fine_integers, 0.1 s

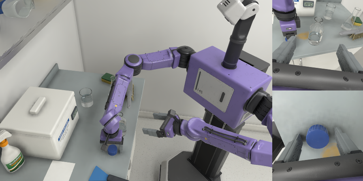R 607 -142 19, 0 0 -100, 77 -64 0, 75. L 444 -63 172, 37 -85 -37, -92 -40 0, 94. Camera 923 433 958, -47 -60 -65, -80 60 3
60690,-14218,1890,-28448,-13325,23,7500,44392,-6327,17200,18386,-11962,12369,9400

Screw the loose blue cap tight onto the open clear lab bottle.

60774,-14271,1583,-28456,-13316,-1,7500,44392,-6328,17194,18385,-11960,12367,9400
